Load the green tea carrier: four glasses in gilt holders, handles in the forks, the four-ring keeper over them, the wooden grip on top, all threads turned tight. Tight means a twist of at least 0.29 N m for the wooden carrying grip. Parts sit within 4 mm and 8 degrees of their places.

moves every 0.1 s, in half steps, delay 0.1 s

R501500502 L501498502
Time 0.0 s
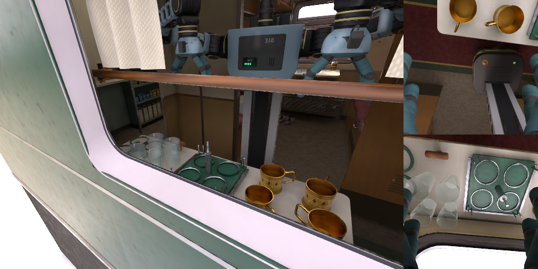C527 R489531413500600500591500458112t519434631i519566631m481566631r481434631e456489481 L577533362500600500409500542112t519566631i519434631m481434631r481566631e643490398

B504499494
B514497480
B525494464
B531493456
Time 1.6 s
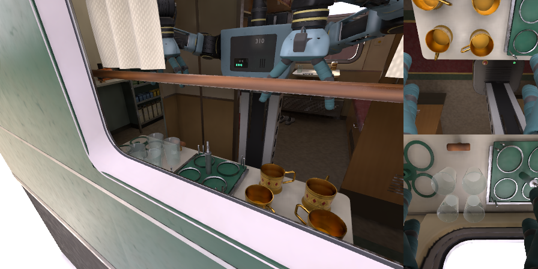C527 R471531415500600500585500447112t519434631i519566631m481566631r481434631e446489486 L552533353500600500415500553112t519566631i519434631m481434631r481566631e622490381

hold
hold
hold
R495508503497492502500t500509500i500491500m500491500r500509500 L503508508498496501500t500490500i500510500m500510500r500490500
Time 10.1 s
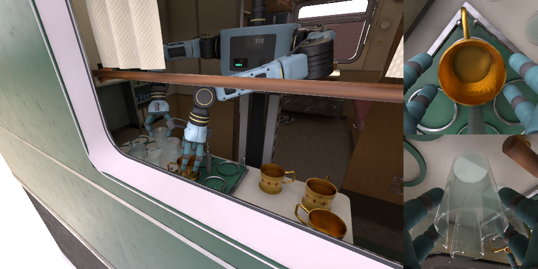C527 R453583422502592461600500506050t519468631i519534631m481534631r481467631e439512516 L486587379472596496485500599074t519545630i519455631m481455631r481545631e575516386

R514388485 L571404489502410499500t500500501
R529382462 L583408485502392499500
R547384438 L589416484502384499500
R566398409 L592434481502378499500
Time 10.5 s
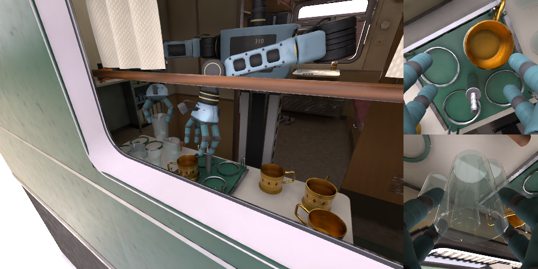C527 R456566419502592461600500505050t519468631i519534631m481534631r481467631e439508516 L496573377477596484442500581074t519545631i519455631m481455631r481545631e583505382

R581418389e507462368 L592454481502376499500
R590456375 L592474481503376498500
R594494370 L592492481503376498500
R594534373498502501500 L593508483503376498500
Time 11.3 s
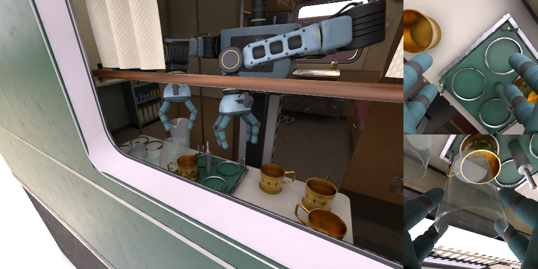C527 R481562384501592462600500505050t519468631i519534631m481534631r481467631e447505476 L525569371508597476407499463074t519545631i519455631m481455631r481545631e594499379

L592558481502376499500e536526492
R507510490 L592558481502378499500e543534492
L588556482502382499500e544532493
R500500500 L579550483500396500500
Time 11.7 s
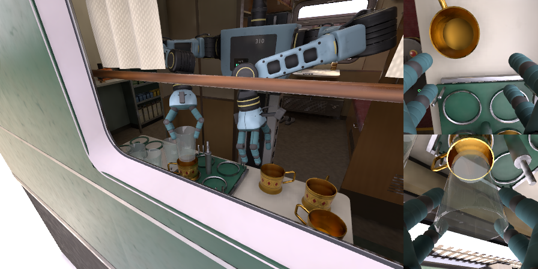C527 R484566379501592461600501505050t519468631i519534631m481534631r481467631e451507470 L539578368521597487449500414074t519545631i519455631m481455631r481545631e601502378

L564540487500414500500
L546528492500440500500
L527516496500464500500
L514508500500482500500
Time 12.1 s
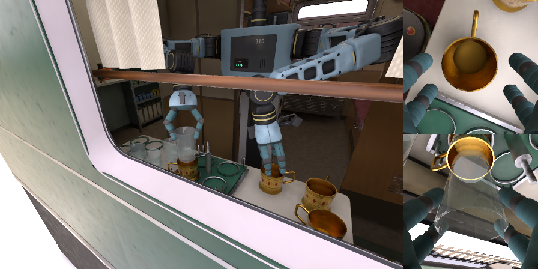C527 R484566379501592461600501505050t519468631i519534631m481534631r481467631e451507470 L549585366524597498492500400074t519545631i519455631m481455631r481545631e608506377

L506502501
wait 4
R501498504 L500498503
hold
hold
R500498503
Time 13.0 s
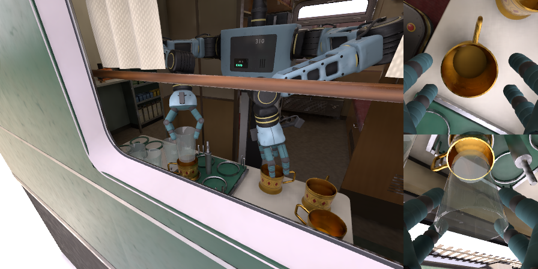C527 R484566379501592461600501505050t519468631i519534631m481534631r481467631e451507470 L550585366524597499497500400074t519545631i519455631m481455631r481545631e609507377

R500498503
hold
Ri501475494m501475494r501523495
hold
R501502502 L500502503
R501508502502500499500 L500508503
R500522500 L501520504
R500538500503498498500 L501534504
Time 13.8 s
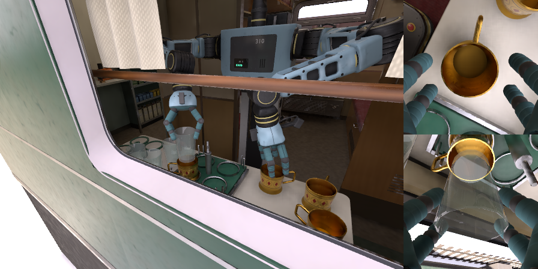C527 R484567379501592461600500505050t519468631i519534631m481534631r481467631e451507470 L550586366524597499497500400074t519545631i519455631m481455631r481545631e609507377

R500554500 L501544504t499496499i500506500m500506500r500494500
R501566502 L500548503t499496499
R501564502 L501540502t500495500
R502556503 L501528502t500494500i500506500m500506500r500495500
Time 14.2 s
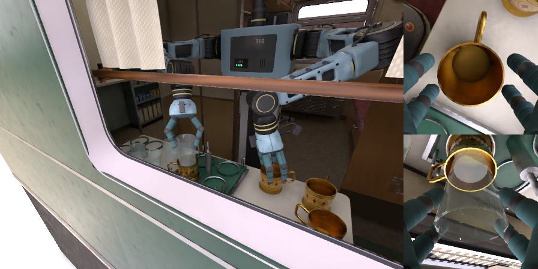C527 R484574379503593463600499506050t519468631i519534631m481534631r481467631e452511469 L550592366524597499497500400068t518542631i519458631m481458631r481541631e607510377

R500540503 L501516502t500494500i500505500m500505500r500495500
R501524504 Lt500495500i500505500m500505500r500495500
R500512503 Lt500500501i500505500m500505500r500495500
R501504502 Lt500497500
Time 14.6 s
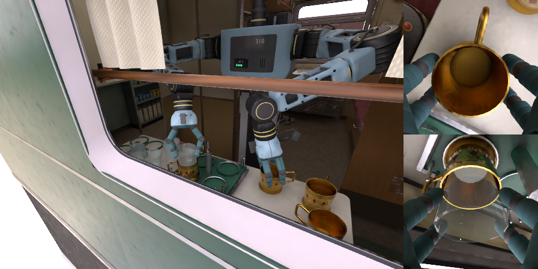C527 R484582379503593463600499506050t519468631i519534631m481534631r481467631e452514468 L550595366524597499497500400058t518537631i519463631m481463631r481537631e606512377

Rt500508499i501487498m501487498r501512498 Lt500490499i500514499m500514499r500486499
R501500502500498500500t500499500i500500501m500499500r500499500 L501498502t500483497i500523496m500523496r500477496
R501498502t500498500i500502500m500502500r500498500 L500490503t500482496i500526494m500526494r500473494
R501496502t500496500i500504500m500504500r500496500 L495478503500504500500
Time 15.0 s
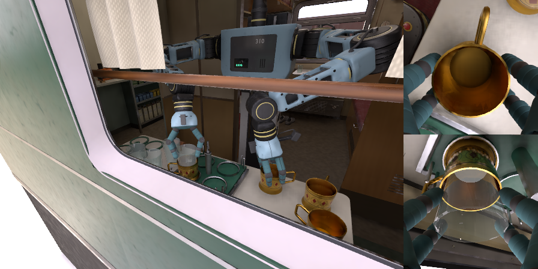C527 R484582379503593463600499506053t519467631i519535631m481535631r481465631e452515468 L550595366524597499497500400054t519535631i519465631m481465631r481535631e606512377

R501486502t500490500i500509500m500510500r500491500e500488497 L480466502500514500500
R500470503t499489500i500510500m500511500r500490500 L455456502500532500500t500484497
R497452510500502500500t499493500i500506500m500507500r500493500 L423454503500556500500
R491440519500506500500i500502500m500502500r500497500 L390460504499580498500
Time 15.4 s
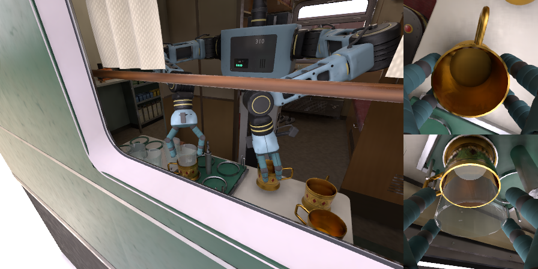C527 R484580379503593463600499507070t519457631i519543631m481543631r481457631e452513468 L546591366524597497487500401053t519535630i519465631m481465631r481534631e605510377

R476444539498514501500 L364470505500598500500
R462460564498524501500 L348482507498610501500
R444482591498534501500 L348492507498610501500
R434506611498542501500 L358496507498604501500
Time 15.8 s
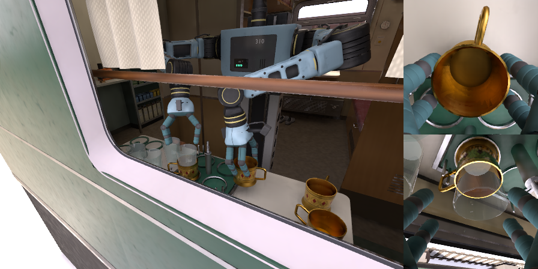C527 R480572385499592462600500498072t518456631i519544631m481544631r481456631e449509473 L526587366520597486441501420053t519535630i519465631m481465631r481535631e590509380

R434522611500544500500 L383496504498586501500
R443528599500538500500 L415498504498564501500
R459524573500528500500e483504559 L448498503500542503500
R476518546500518500500
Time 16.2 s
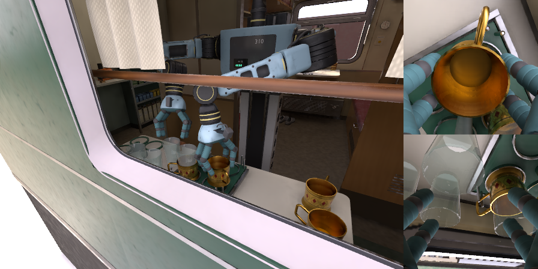C527 R469575401491592462597500477072t518456631i519544631m481544631r481456631e442509488 L507586366512597479412501453053t519535630i519465631m481465631r481535631e575511386

R489510523 L492498499
R497504510
hold
L501498502498500501500
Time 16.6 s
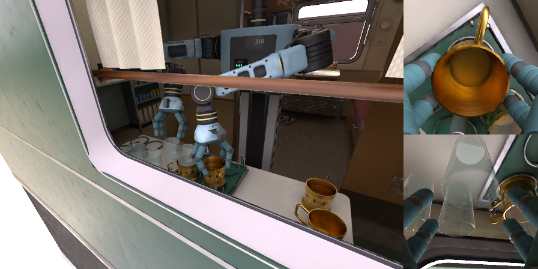C527 R467577405489592462596500471072t518456631i519544631m481544631r481456631e441510493 L505586366510597478409500459053t519535630i519465631m481465631r481535631e573512387

hold
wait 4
R503498500 L504498499
hold
hold
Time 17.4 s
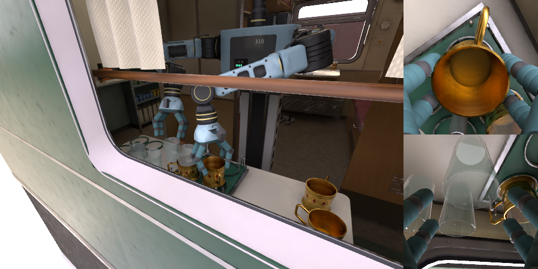C527 R467577405489592462596500471072t518456631i519544631m481544631r481456631e441509493 L505586366510597478409500459053t519535630i519465631m481465631r481535631e573512387

hold
R503498500 L504498502
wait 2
R503500500 L503498500
R503504500 L503500500502502499500
R503512500 L503504500504502499500
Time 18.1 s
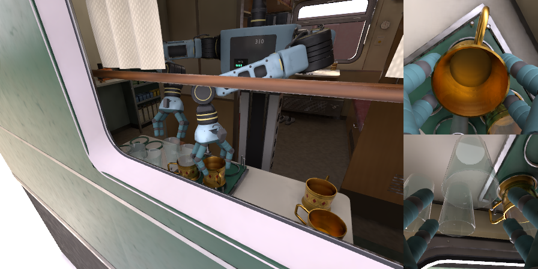C527 R467577405489592462596500471072t518456631i519544631m481544631r481456631e441509493 L505587366510597478409500459053t519535630i519465631m481465631r481534631e573512386

R503526500 L503512500504504499500
R503540500t500506500i500496500m500495500r500505500 L503520500504504499500
R504550502 L502524503503502500500
R501550502i500496500r500505500 L502526503
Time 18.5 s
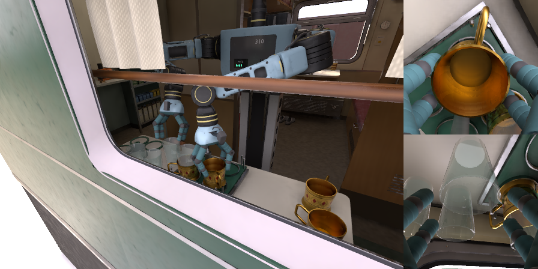C527 R467580405489592463596500471071t518457631i519544631m481543631r481456631e441511492 L505588366510597480408501461053t519535630i519465631m481465631r481535631e573513387

R502542503t500505500i500496500m500495500r500505500 L501520502
R501528502t500505500i500496500m500495500r500505500 L503516500
Rt500505500i500496500m500495500r500505500
R503506500t500505500i500495500m500495500r500505500 Lt499488498i501520496m501520496r501481496
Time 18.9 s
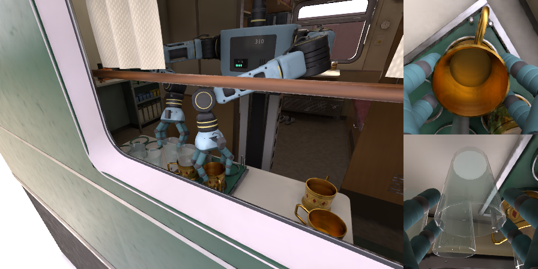C527 R467587405489592463596500471059t518464631i519539631m481538631r481462631e441514491 L505592366510598480408501461053t519535630i519465631m481465631r481535631e573515387

Rt500499500i500495500m500495500r500505500 Lt500496499i500507499m500507499r500493499
Ri500495500m500500499r500501500 L503498500500498500500t500501500i500499500m500499500r500501500
Rt500501500i500499500m500499500 Lt500503500i500497500m500497500r500503500
R501498502t500508499i500490498m500490498r500510498 L501494502t500505500i500495500m500495500r500505500
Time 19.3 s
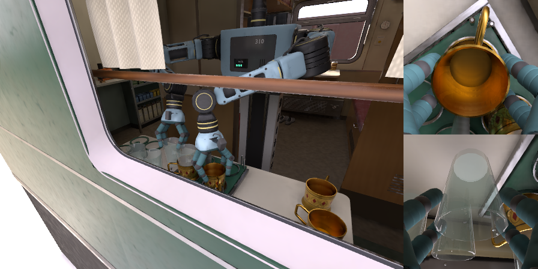C527 R467588405489592462596500471054t518465631i519535631m481536631r481465631e441514491 L505593366509598480408501461056t519536630i519464631m481464631r481536631e573515387

R501488502t500515498i500481496m500480497r500521496 L501482502t500510500i500491500m500491500r500510500
R501474502t500518496i500474493m500473493r500527493 L503468500t500508501r500508500
R503450500m500474494 L506450501t500504501i500495500m500495500r500505500
R503426500 L512438499i500499500
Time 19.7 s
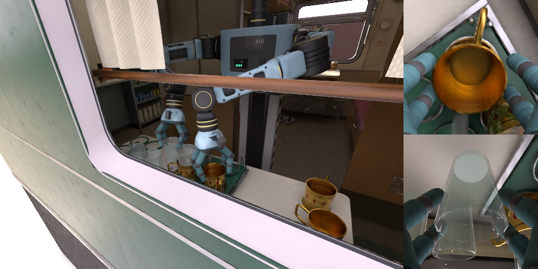C527 R467587405489592463596500471050t519468631i519534631m481534631r481467631e441514492 L505591366510598480408501460071t519544631i519456631m481457631r481543631e573514387

R506404498 L529438492497502500500
R510390493501496502500 L552446483496506498500
R522382479501488502500 L580462468493510497500
R538380463501478502500 L604476453490512497500
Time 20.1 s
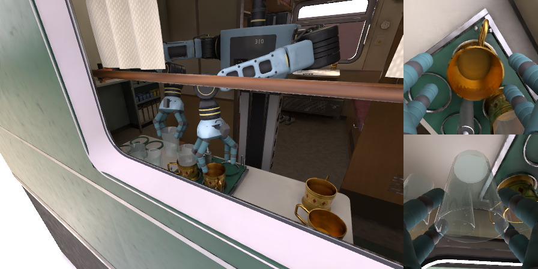C527 R467574404489592462596500471049t519468630i519533631m481534631r481468631e441510493 L508582365510597479408501461073t519544631i519455631m481455631r481544631e577509384

R555384446500468500500 L618490438489512495500
R569390431500460500500 L621496429489514495500
R580406419500454500500 L619500416489514495500
R585424413500450500500 L615502406488516496500
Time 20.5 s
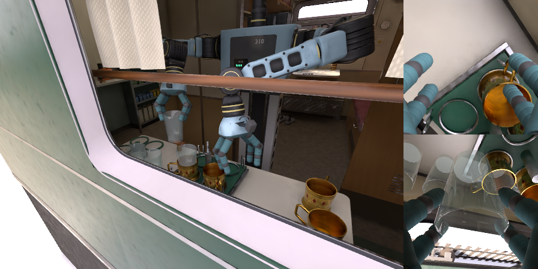C527 R474557397494592462599500486049t519468630i519533631m481534631r481468631e443504487 L525579356510596473405500468073t519544631i519455631m481455631r481544631e593505379

R590450409497446500500 L613508400488516496500
R592476408497446500500 L611514397486516498500
R590510409497446500500 L610518395485514496500
R588538410497448500500 L608522397485514496500
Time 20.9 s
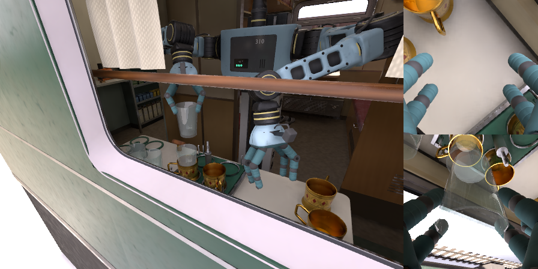C527 R488547383505592462599500513049t519468630i519533631m481534631r481468631e450501472 L542580341508594466403500476073t519544631i519455631m481455631r481544631e609505377

R580568419497452500500 L599524405486514498500
R568586430498458501500 L587522419489512498500
R550588450498470501500 L566516441492510499500
R532578470498480501500 L544508462
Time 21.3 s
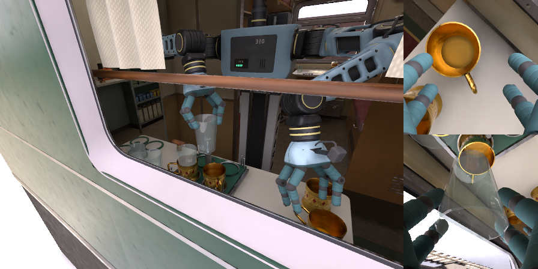C527 R501555370515592465592500539049t519468630i519533631m481534631r481468631e460506459 L558584325507591460401500483073t519544631i519455631m481455631r481544631e620507378

R515554487 L523504481494504499500
R505532497 L510500493
R501516502
R500506503
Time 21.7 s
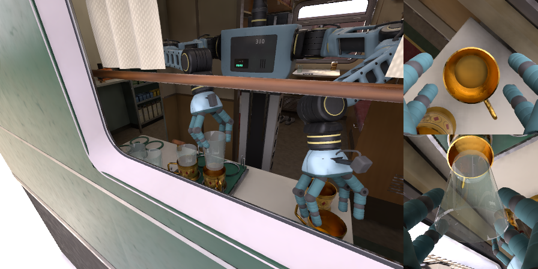C527 R506565366518592466588500547049t519468630i519533631m481534631r481468631e465511455 L564585320506590457401500486073t519544631i519455631m481455631r481544631e623508379

hold
hold
hold
R498498504499500498500
R498504504 L498504504
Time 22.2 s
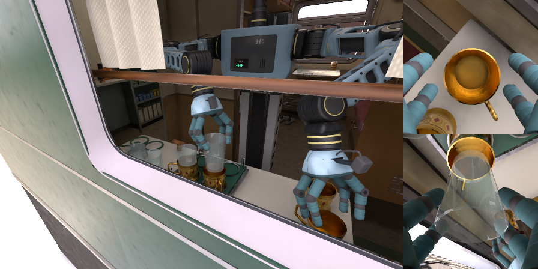C527 R506566366518592466588501547049t519468630i519533631m481534631r481468631e465512455 L564585320506590457401500486073t519544631i519455631m481455631r481544631e623508379

R500514503499500496500 L498512504
R500532503499500496500 L496526505
R500548503499500496500 L496538505t500496500i500505500m500505500r500495500
R498560504498500497500 L498546504
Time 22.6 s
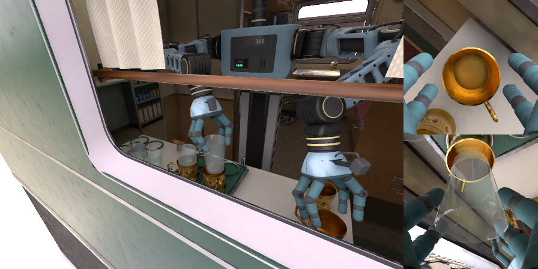C527 R506568366519592465588499547049t519468630i519533631m481534631r481468631e465513455 L564587320506590456401500486073t519544631i519455631m481455631r481544631e623508379

R499564506 L500544503500498500500t500496500i500505500
R501558504 L501534504t500496500i500505500m500505500r500495500
R501548504 L500522503t500496500i500505500m500505500r500495500
R502530503 Lt500496500i500505500m500505500r500495500
